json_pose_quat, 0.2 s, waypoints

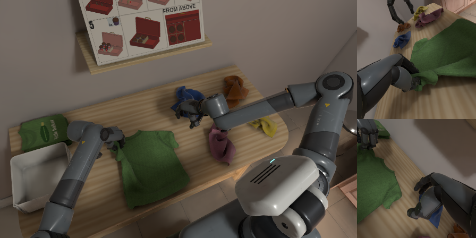R 535 -140 930, -1 0 -100, 97 25 -1, 55, tips 17 11 124, 27 82 124, 6 83 124, -16 83 121. L 570 165 857, 0 4 -100, -23 97 4, 0, tips 17 -47 120, 25 -61 126, 6 -59 124, -13 -53 121. Base. Camera 63 228 1757, 48 -33 -81, -45 -89 10
{"right": {"position": [0.535, -0.140, 0.930], "rotation": [0.007, -0.612, -0.791, 0.003], "gripper": 0.055, "thumb": [0.017, 0.011, 0.124], "index": [0.027, 0.082, 0.124], "middle": [0.006, 0.083, 0.124], "ring": [-0.016, 0.083, 0.121]}, "left": {"position": [0.570, 0.165, 0.857], "rotation": [0.001, -0.117, 0.993, 0.021], "gripper": 0.000, "thumb": [0.017, -0.047, 0.120], "index": [0.025, -0.061, 0.126], "middle": [0.006, -0.059, 0.124], "ring": [-0.013, -0.053, 0.121]}, "base": [0.000, 0.000, 0.000]}

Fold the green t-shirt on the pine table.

{"right": {"index": [0.027, 0.083, 0.124]}, "left": {"position": [0.572, 0.136, 0.862], "rotation": [0.003, -0.089, 0.995, 0.049], "thumb": [0.022, -0.071, 0.107], "index": [0.023, -0.037, 0.115], "middle": [0.006, -0.049, 0.119]}}
